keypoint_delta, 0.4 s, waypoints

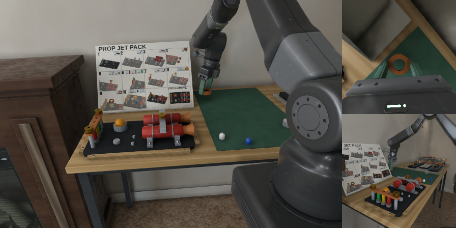R 142 375 975, -16 98 12, 59 0 81, 57. Camera 1229, -2 45 89, 100 4 0

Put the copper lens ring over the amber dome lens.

R447430407533503479470502486
